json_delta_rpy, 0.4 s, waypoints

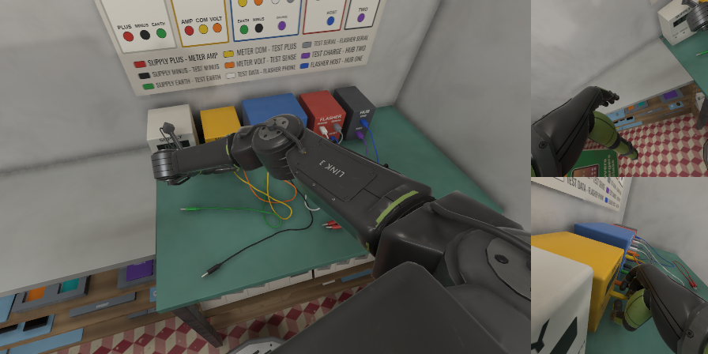R 602 -202 35, 38 -38 -85, -22 -92 31, 9, tips 17 30 107, 18 65 108, 6 44 74, -10 41 66, -22 39 60. L 332 327 258, 0 0 -100, -100 0 0, 96, tips 15 12 123, 21 -106 124, 4 -106 125, -13 -107 122, -28 -104 102. Base. Head -29 49. Camera 90 -36 577, 57 -32 -76, -49 -87 0

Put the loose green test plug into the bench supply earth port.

{"right": {"position": {"x": -34.1, "y": 17.0, "z": 50.1}, "rotation": {"roll": 3.2, "pitch": 0.4, "yaw": 4.1}, "thumb": {"thumb_x": 0.0, "thumb_y": 0.0, "thumb_z": -0.1}, "index": {"index_x": 0.0, "index_y": -1.0, "index_z": 0.0}, "middle": {"middle_x": -0.3, "middle_y": 0.3, "middle_z": -0.6}, "ring": {"ring_x": 0.0, "ring_y": 0.1, "ring_z": -0.2}, "little": {"little_x": 0.5, "little_y": 0.5, "little_z": -0.4}}, "left": {"position": {"x": 0.1, "y": 0.0, "z": 0.0}, "rotation": {"roll": 0.1, "pitch": 0.0, "yaw": 0.0}}, "base": {"forward": 0.0, "left": -0.1, "turn_left": 0.0}}
